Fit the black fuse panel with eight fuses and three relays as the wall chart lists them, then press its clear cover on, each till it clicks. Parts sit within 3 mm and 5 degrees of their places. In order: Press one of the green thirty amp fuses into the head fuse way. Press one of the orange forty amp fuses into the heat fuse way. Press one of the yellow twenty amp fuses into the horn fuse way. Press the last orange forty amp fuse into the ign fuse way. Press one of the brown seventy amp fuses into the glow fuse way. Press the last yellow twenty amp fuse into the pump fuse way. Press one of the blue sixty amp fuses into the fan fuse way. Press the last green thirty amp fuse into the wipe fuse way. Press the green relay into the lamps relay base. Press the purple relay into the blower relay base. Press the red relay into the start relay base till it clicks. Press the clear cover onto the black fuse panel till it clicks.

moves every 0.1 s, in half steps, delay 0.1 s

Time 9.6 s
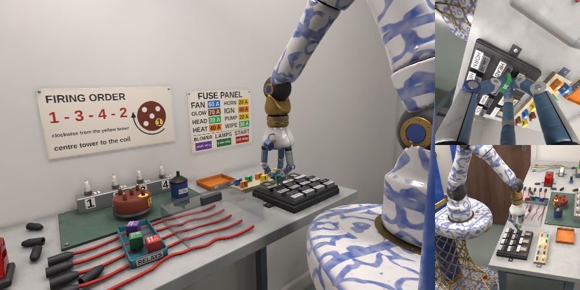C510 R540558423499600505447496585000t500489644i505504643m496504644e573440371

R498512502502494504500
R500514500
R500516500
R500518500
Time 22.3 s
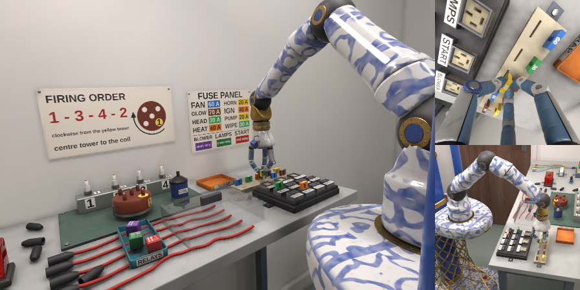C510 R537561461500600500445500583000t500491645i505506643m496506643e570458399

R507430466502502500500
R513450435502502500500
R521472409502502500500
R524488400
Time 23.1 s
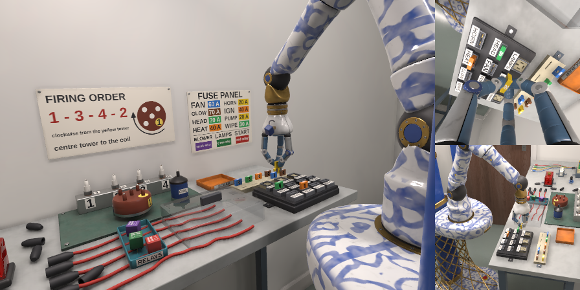C510 R544550427500600504447496585000t500490645i505506643m496506643e576438368

R518512415500502498500
R513524441
R507530466500500500500
R503528486
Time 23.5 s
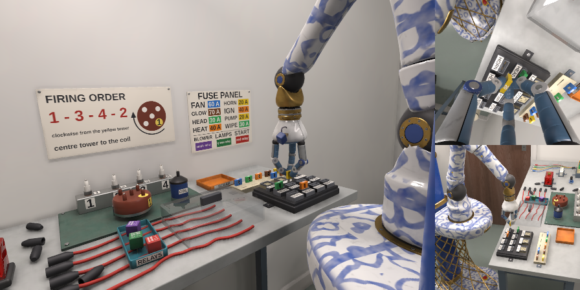C510 R547555414500600505448496585000t500490645i505506643m496506643e577436359

R500520496
R500514500
hold
hold
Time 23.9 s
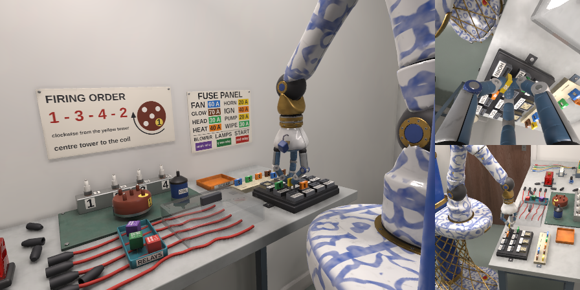C510 R547558413500600505448496585000t500490645i505506643m496506643e576436362

R500500502
hold
hold
R502506498500496500500
R502512496500492500500
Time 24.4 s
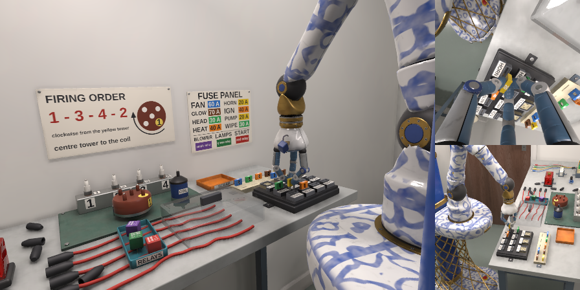C510 R547558413500600505448496585000t500490645i505506643m496506643e576437362

R500514496
R500514498
R500516500
R500518500
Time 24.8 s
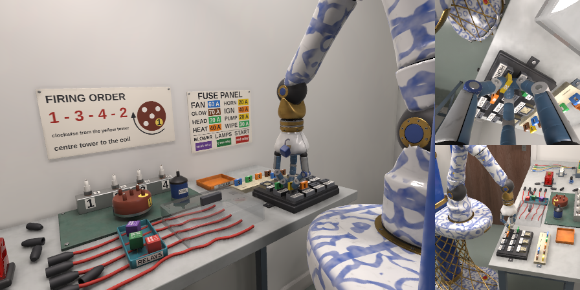C510 R547561413500600505445496583000t500491644i505506643m496506643e576437364

R500520500
R500520500
R500524498
R500526498
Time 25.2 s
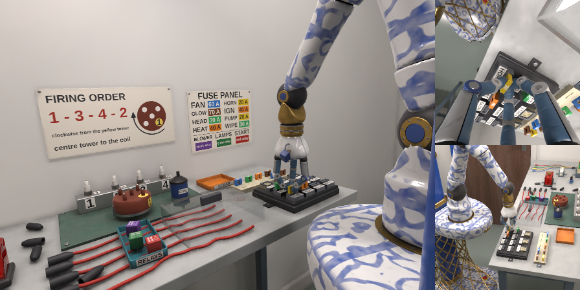C510 R547564413500600505445496583000t500491644i505506643m496506643e575438367

R500526500
hold
Rt500532475
hold
Rt500525482i471479471m530479470
R500514502t500509495i488492492m512492492
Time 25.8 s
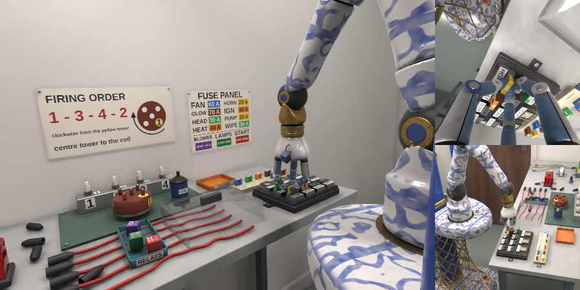C510 R547564413500600505445496583001t500492643i505507643m496507644e575438367

R500506502t500499500i500500501m500500501
R500504500t500499500i500501500m499500500
Rt500499500i501501500m499501500
Rt500500499i501501499m498501499
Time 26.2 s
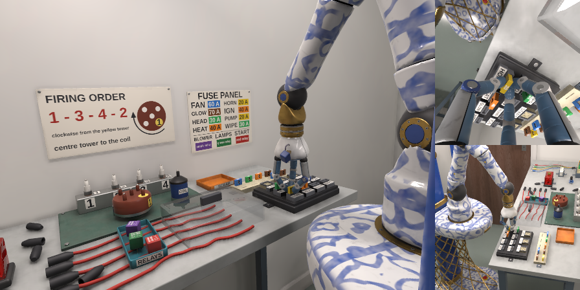C510 R547564413500600505445496583005t500489644i506508644m494508644e575438366

R500500500t500498499i502501500m497502500
R500484500t500498499i502501500
R500462502
R497446516
R491446535i502501500m498500500
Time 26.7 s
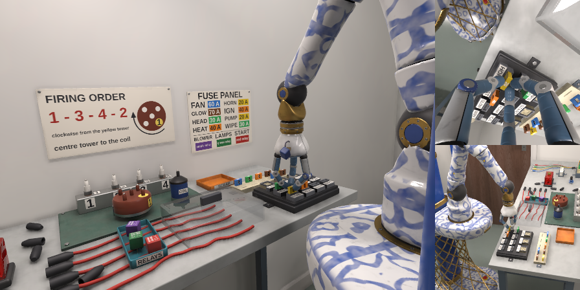C510 R547559413500600505445496583010t500486643i508509643m491510644e577436362

R481462569498500500500t500498502i505501502m495500502
R475482594t500496503i507500503m494500502
R472496610496500500500t500495503m494500502
R471500612i504500502
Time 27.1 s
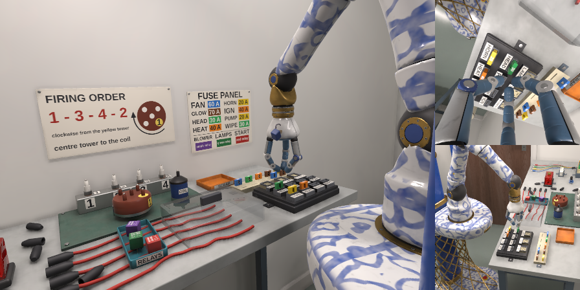C510 R543552429500600503445497584017t500484645i513510645m487510646e575440373

R471502612i503500501m497500501
R469502612500500500500t500498501
R469506612
R472512606500500500500
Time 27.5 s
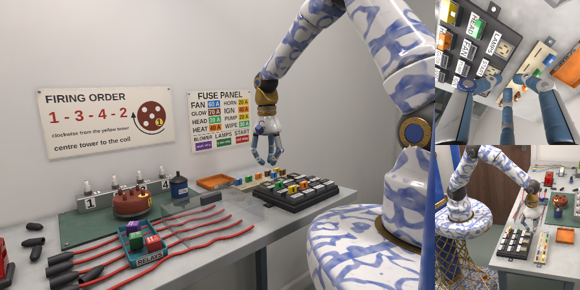C510 R537552453500600501445499584022t500481647i517510647m483510646e571452391

R478532581500498500500
R484550553500498500500
R492556525
R497550508
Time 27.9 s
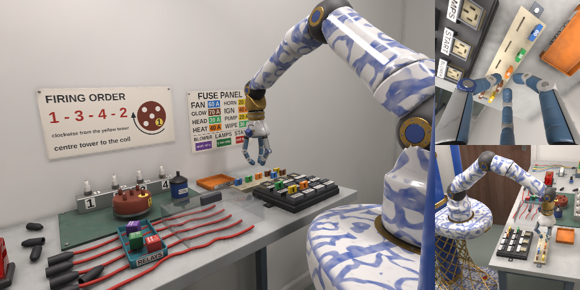C510 R533559468500600499444501583023t500480647i517510647m483510647e567464403

R500540498e503514512
R500530498
R502520500
R500510500
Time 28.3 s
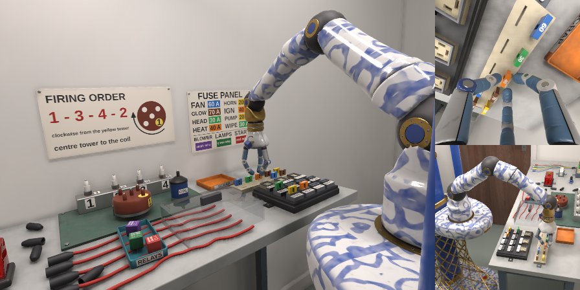C510 R533567468500600500445500583023t500480647i517510647m483510647e567466405

R500504500
hold
hold
hold
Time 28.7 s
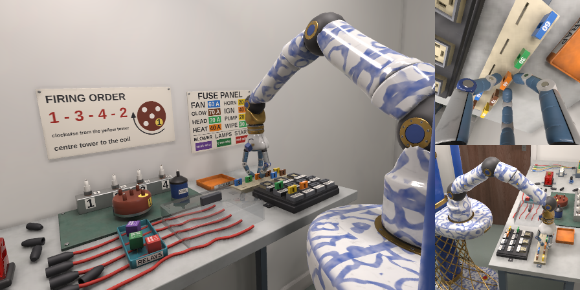C510 R533568468500600500445500583023t500480647i517510647m483510647e567466405

Rt500506500i495498500m504498500
hold
Rt500506500i495497500m504497500
Rt500506500i495497500m505497500
Rt500501500i495497500m505497500
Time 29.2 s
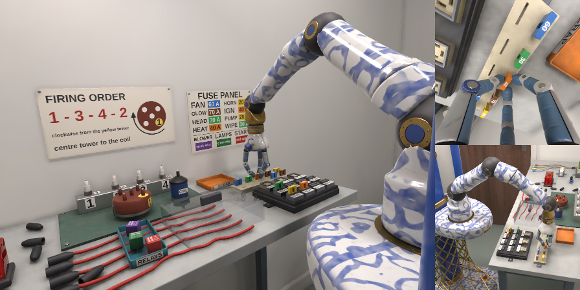C510 R533568468500600500445500583014t500486648i512508647m487508647e567466405

Rt500500499i495496499m500500499
Ri494496499m499500499
Ri494496499
Ri495496499
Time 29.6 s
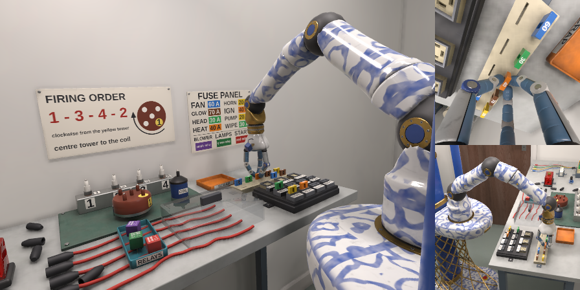C510 R533568468500600500445500583011t500484647i509506647m488508647e567466405

Rt500510496i490493493m510494495
Rt500525485i473483476m528483479
Rt500537472i463477455m539477459
R500488500t500537469i462476450m538477455
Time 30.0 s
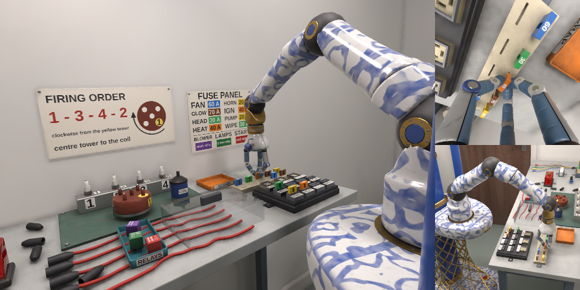C510 R533568468500600500445500583001t500488645i503504645m493504643e567466405

R500468500t500536471i462476452m537478458
R504446496
R509428493500502500500t500534473
R525428484
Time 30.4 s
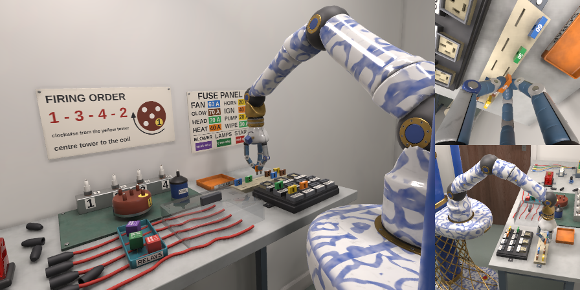C510 R533558468500600500445500583000t500489644i502505644m493504643e568462402

R550446470502502500500
R574470455502502500500
R584488446502502500500
R588496445
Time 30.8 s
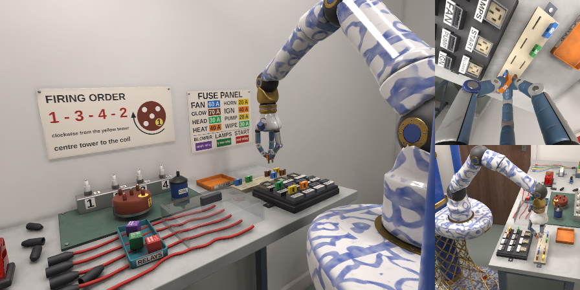C510 R547550459499600503446497584000t500489644i502505644m493504643e576451391

R588498445500504498500
R586502446500504498500
R580506450502502500500
R565514459
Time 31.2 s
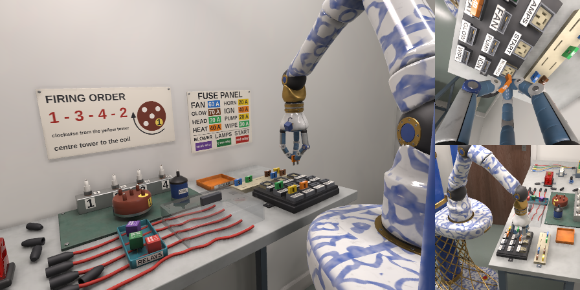C510 R565551448500600505447496585000t500489644i502505644m493504643e583443379

R544524471500502500500
R523528486
R508526495
R502520498
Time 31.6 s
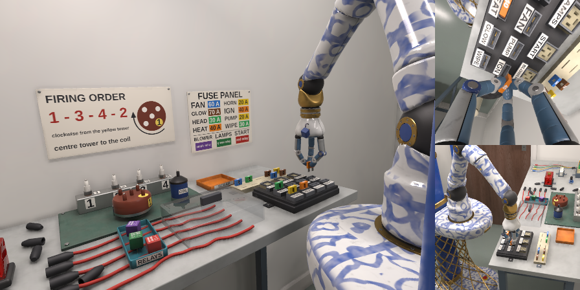C510 R572556444500600505448496585000t500489644i502505644m493504643e585443378

R500512500
R500506500
hold
hold
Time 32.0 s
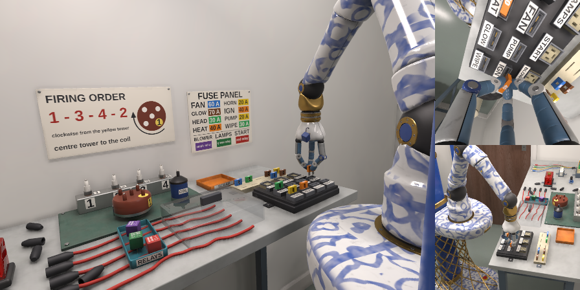C510 R572558444500600505448496585000t500489644i502505644m493504643e585443380

hold
R500500500500482502500
R498500500502468504500
R498504500502476504500
R500508500
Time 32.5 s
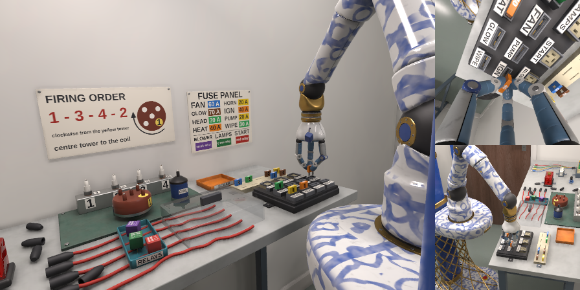C510 R571558444497600505437494577000t500489644i502505644m493504643e587443380

R500512500
R500516500
R500516500
R500518500
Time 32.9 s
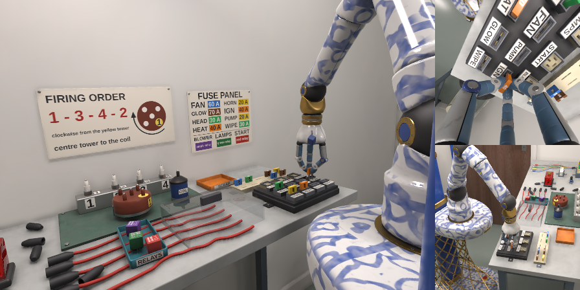C510 R571561444497600505436494576000t500489644i502505644m493504643e587444381

R500522500i463475453
R500522500
R500526498
R500532500
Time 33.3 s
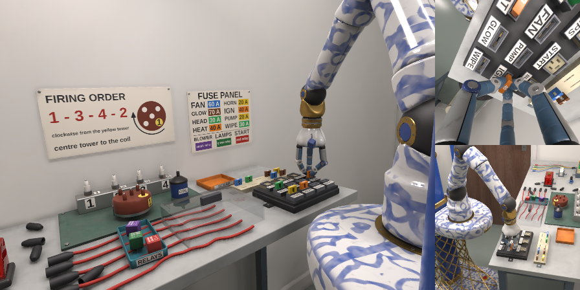C510 R571563444497600506436494576000t500490644i502505644m493504643e587445383

R500526500498500500500
hold
R500526500
hold
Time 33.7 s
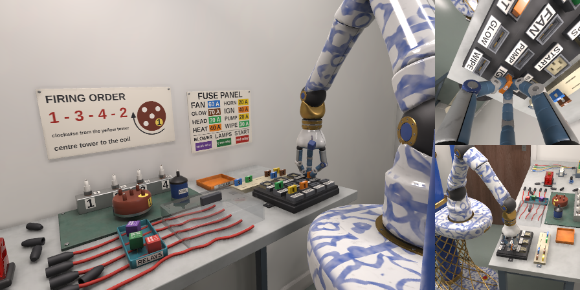C510 R571564444497600505436494576000t500490643i502506644m493505643e587445383

R500524500t500526482i469479467m530482471
R500514500t500510495i488491491m512493492
R500506500t500499500i500500501m500500501
R500504500t500499500i501500500m499500500
Rt500499500i501500500m499500500
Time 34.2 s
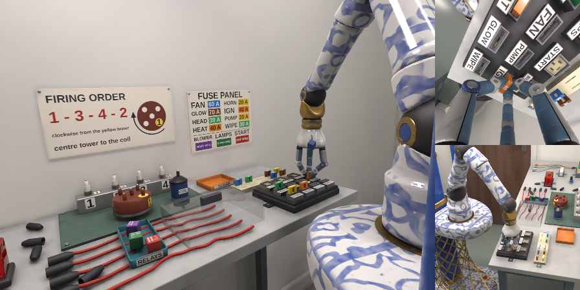C510 R571563444497600505436494576004t500488644i503506645m491506644e587445383

Rt500499499i502501500m500501499
R500500500t500496500i507502501m498502500
R500482500t500493501i514504502m496503501
R498460502t500491502i516504502m495503502
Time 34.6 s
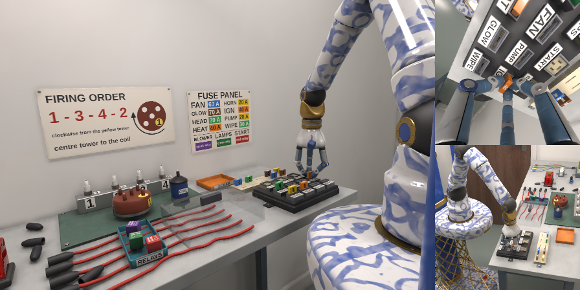C510 R571562444497600505436494576012t500484644i508509645m489508644e587445382

R493446516500502500500t500494502i515503501m495502502
R483448537498506498500t500499501i507501501
R469466568496508498500t500502501i500500501
R457486593496508498500i497499500m498501500
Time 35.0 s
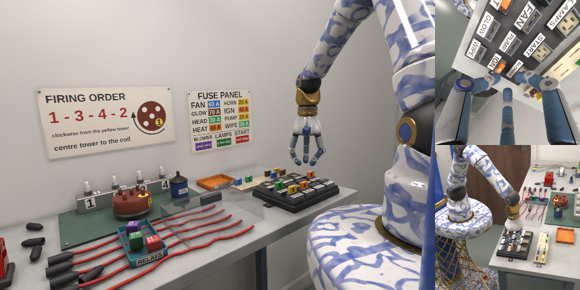C510 R568552451498600504438496579026t500479646i521511647m484509646e585445383

R452500605496508498500
R454508601498508498500i498499500
R462528581498506498500
R474546556500506498500
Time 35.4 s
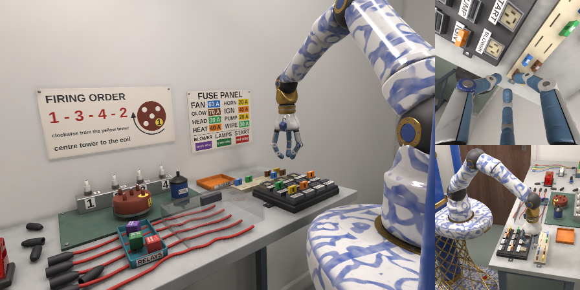C510 R559553470500600500442499582024t500480647i518510647m483510646e581455396

R486554529500504500500
R497552508
R500544500502502500500
R500534500
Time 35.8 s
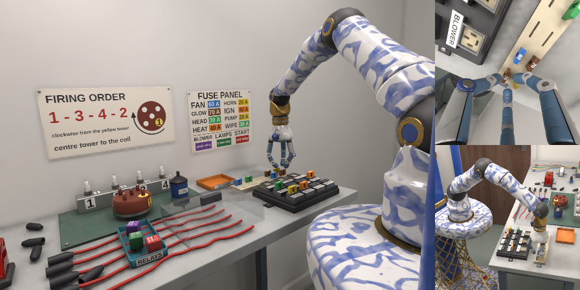C510 R557565475500600500445500583024t500480647i518510647m483510646e578465406

R500520500
R502512498
hold
R500502500
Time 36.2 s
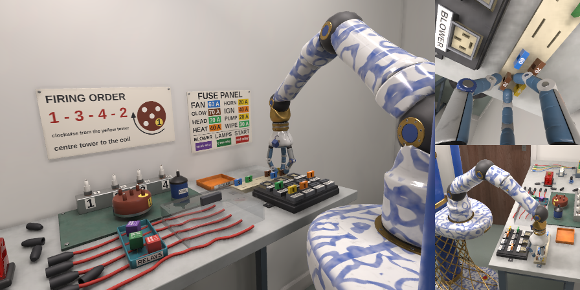C510 R557568475500600500445500584024t500480647i517510647m483510646e577466407

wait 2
Rt500503500i497499500m502499500
Rt500505500i495497500m503498500
Rt500505500
Rt500505500i495497500m504498501
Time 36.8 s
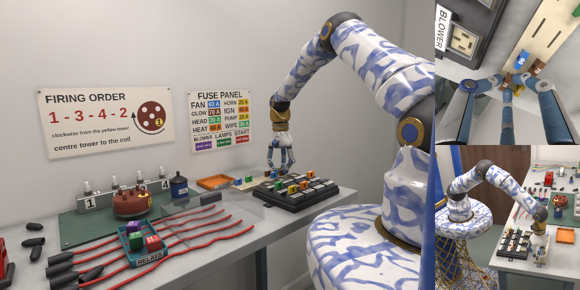C510 R557568475500600500445500584017t500484647i514508647m485509646e577466407

Rt500505500i495497500
Rt500500499i499499500m504497500
Rm505496499
Rt500499499m506496499
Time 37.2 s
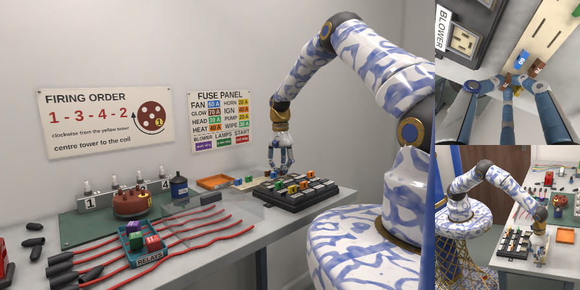C510 R557568475500600500445500584013t500485647i512507647m488507647e577466407

hold
Ri500500499m505497499
Rm505496499
Rm503498500
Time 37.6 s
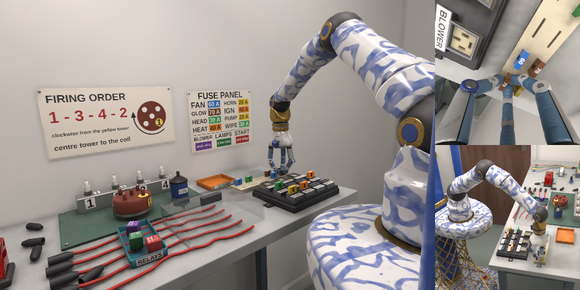C510 R557568475500600500445500584010t500484647i512507647m492505647e577466407

Rt500516492i480489488m518489487
Rt500530481i465480470m533480467
R500496500t500538469i459476453m539475448
R500478500t500536471i462478455m538476451
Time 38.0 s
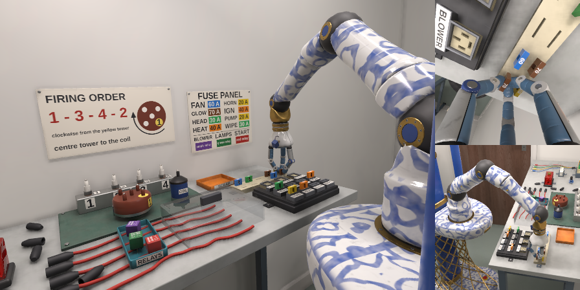C510 R557568475500600500445500584001t500487645i506504644m496504645e577466407

R500454498i463478456
R503432490t500534473i463478457
R506424480
R512438451502502500500
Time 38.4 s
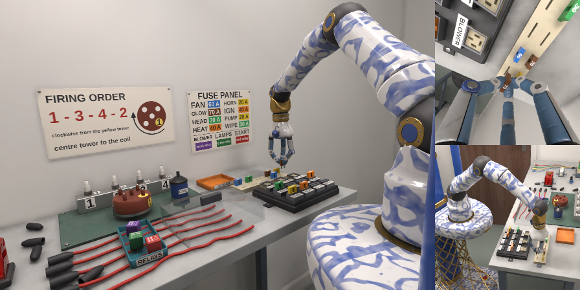C510 R557555473500600501445500584000t500489644i506504643m497504645e578460401

R518460421e521434431
R523480403502502500500
R526494398
R524500394500502500500
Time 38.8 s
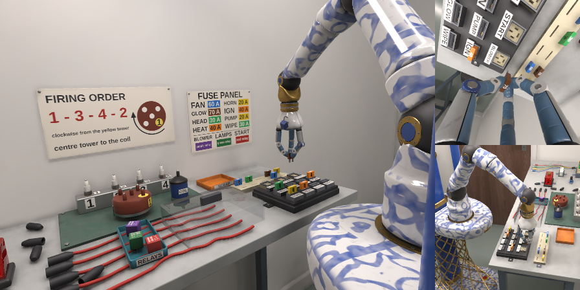C510 R562550455500600503446497584000t500489644i506504643m497504645e582446385

R524500394500504500500
R524502398
R521508405500502500500
R517520429
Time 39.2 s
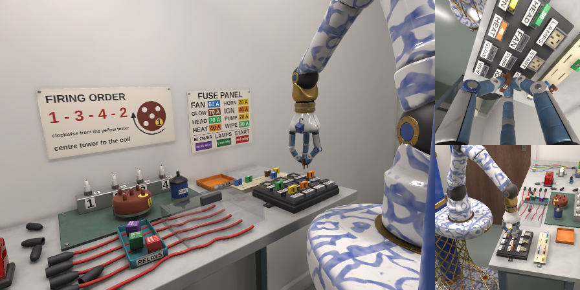C510 R566551433500600505448496585000t500489644i506504643m497504645e583438368

R512528453500502500500
R506528478
R501524492
R500518498
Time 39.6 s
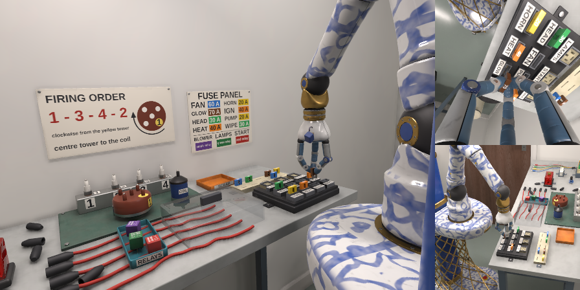C510 R568556427500600505449496586000t500489644i506504643m497504645e583438367

R500510502
hold
hold
hold
R500504500504498500500
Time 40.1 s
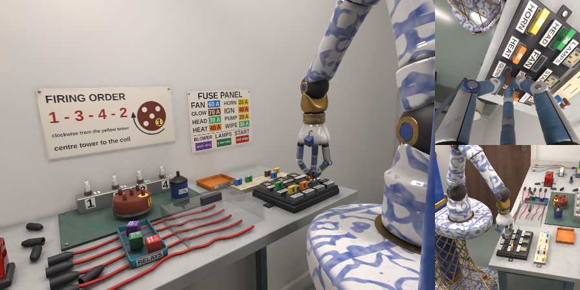C510 R568558427500600505449496586000t500489644i506504643m497504645e583438368

R500510498508498503500
R500512498
R502514500
R500516500
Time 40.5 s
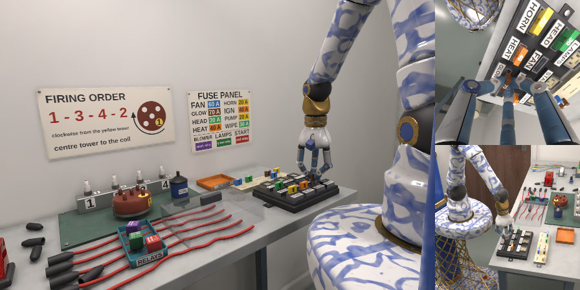C510 R568560427499600508448493585000t500489644i506504643m497504645e583438369

R500518500
R500520498
R500520498
R500524498500500500500
